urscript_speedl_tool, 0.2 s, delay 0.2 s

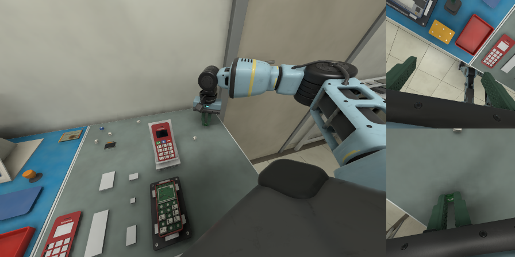R 60 391 459, 0 100 0, -97 0 23, 13. L -454 196 -68, 0 100 0, 82 0 57, 110. Base. Head -35 43. Camera 409, 0 68 73, 100 0 0

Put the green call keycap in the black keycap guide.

speedl(in_tool([0.045, -0.012, -0.058, 0.00, 0.00, 0.28]), a=5) # right
rq_move(233) # right
speedl(in_tool([0.000, 0.000, 0.000, 0.00, 0.00, 0.00]), a=5) # left
rq_move(0) # left
set_base([0.000, 0.000, 0.00])
set_head([0.00, 0.00])
